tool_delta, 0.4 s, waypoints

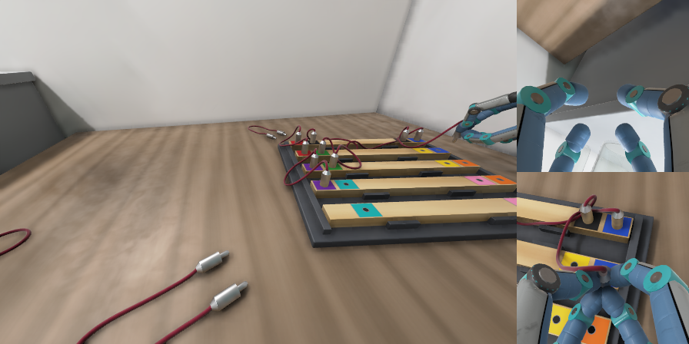R 401 121 343, -26 68 68, 79 56 -26, 1, tips 0 -11 120, 14 0 122, 0 4 116, -5 0 117. L -479 -13 272, -26 82 51, 21 56 -80, 34, tips 0 24 123, 24 0 123, 0 -24 123, -24 0 123. Base. Head -3 32. Camera 199, 0 52 85, 100 0 0

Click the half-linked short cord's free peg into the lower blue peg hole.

R497504526501500501499t500528474i459500453m500468464r533500462 L500500500500500500501t500500500i500500500m500500500r499500501 B500500501
